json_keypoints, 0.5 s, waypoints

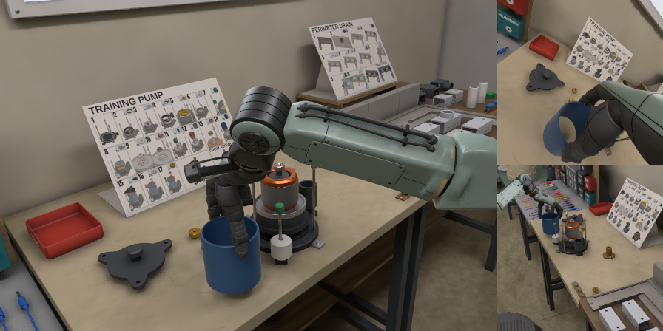R 441 224 127, 0 0 -100, 98 -20 0, 98, tips 20 -1 150, 30 117 152, 8 115 150, -13 52 68. Base. Camera -97 508 516, 78 -48 -40, -54 -84 -6
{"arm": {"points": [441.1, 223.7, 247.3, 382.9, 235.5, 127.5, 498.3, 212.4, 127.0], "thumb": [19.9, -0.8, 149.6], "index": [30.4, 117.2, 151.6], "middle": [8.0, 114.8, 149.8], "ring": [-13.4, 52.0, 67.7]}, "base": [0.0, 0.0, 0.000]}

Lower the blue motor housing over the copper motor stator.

{"arm": {"points": [458.6, 169.9, 401.6, 406.8, 167.5, 281.8, 509.6, 170.8, 281.4], "thumb": [19.8, 22.7, 151.0], "index": [29.5, 108.3, 153.4], "middle": [8.1, 100.1, 148.9], "ring": [-13.4, 52.1, 67.7]}}
